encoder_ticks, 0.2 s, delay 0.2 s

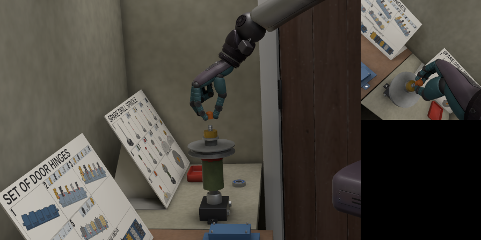R joints -2 12 12 104 33 39 -62, 494 184 268, 0 0 -100, 60 80 0, 10, tips 15 34 124, 24 59 125, 6 59 125, -10 43 56, -22 42 51. Torso joints 674. Base. Camera -562 1080 559, 78 -59 -21, -61 -79 -7
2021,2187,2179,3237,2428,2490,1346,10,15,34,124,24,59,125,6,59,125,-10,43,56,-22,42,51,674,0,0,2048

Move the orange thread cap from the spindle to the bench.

2079,2217,2155,3231,2457,2479,1294,0,17,48,120,22,50,122,6,52,122,-10,43,56,-22,42,51,674,0,0,2048
